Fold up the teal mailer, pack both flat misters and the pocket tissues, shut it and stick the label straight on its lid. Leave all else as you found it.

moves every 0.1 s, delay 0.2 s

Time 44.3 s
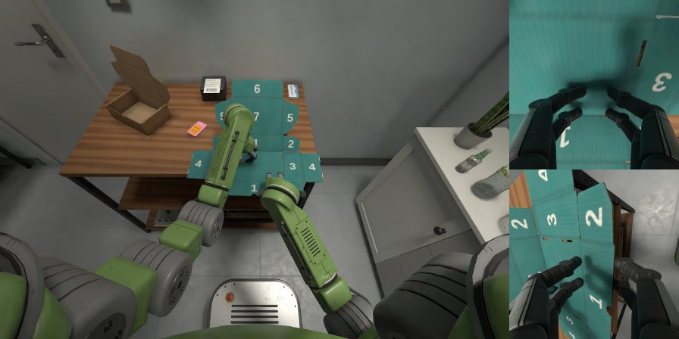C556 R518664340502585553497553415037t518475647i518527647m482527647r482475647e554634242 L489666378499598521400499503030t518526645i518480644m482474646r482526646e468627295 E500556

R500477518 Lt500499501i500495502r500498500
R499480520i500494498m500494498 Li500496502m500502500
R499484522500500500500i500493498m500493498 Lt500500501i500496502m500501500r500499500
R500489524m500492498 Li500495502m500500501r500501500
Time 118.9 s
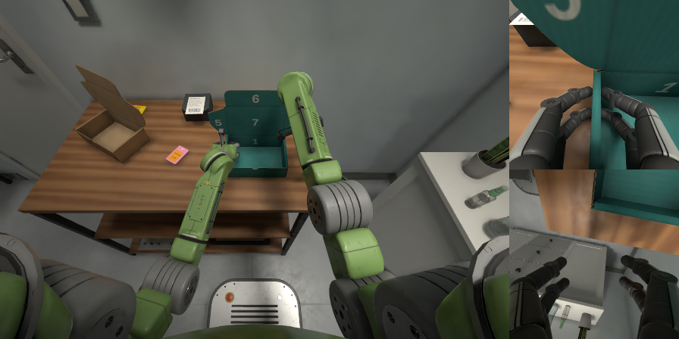C556 R550639359536593490484517597079t518452646i518547646m482548646r482452647e542594291 L473660383497563578600502502010t518516646i518490646m482490646r482516646e456629260 E500556

L501471490t500517501i500479501m500479501r500518501
L501459486500501501500t500518500i500479500m500479500r500519500
L497458486498505506500t500518500i500480500m500480500r500519500
L492466487496510513500t500516500i500482500m500482500r500517500
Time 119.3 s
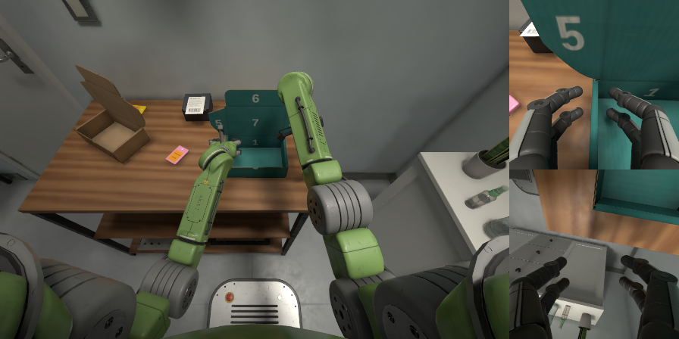C556 R550639359536593490484517597079t518452646i518547646m482548646r482452647e542594291 L473651381497562579600502502044t518532647i518472647m482472647r482531647e456628258 E500556

L484479489492519522500t500509500r500510500
L478490490489526529500
L475497491488532532500
L474499491487535533500
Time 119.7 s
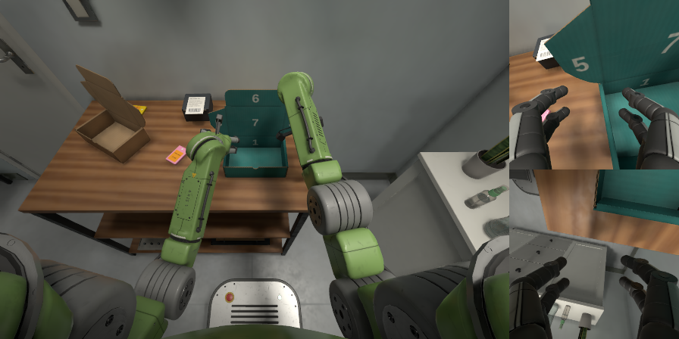C556 R550639359536593490484517597079t518452646i518547646m482548646r482452647e542594291 L469640376498567574595524481081t518549646i518452647m482453647r482549647e456624258 E500556

L474500490487537532500
L474500491487539531500
L474501494487541529500
L474501498487541527500
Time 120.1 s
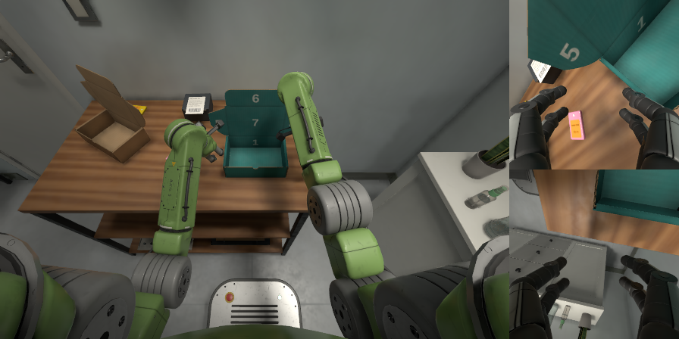C556 R550639359536593490484517597079t518452646i518547646m482548646r482452647e542594291 L458640371498579561554552434082t518549646i518451647m482451647r482549647e454621261 E500556

L474501503487542526500
L475501507488544524500
L475501511488545521500
L475502513488545520500
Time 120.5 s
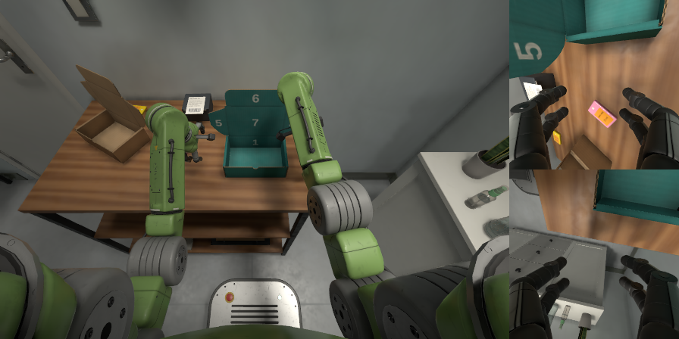C556 R550639359536593490484517597079t518452646i518547646m482548646r482452647e542594291 L447641371499589546485546412082t518549646i518451647m482451647r482549647e452617270 E500556

L475502513488546518500
Re500499501 L476501513488547516500e488487538
L476502512488548513500
L477504511488549511500
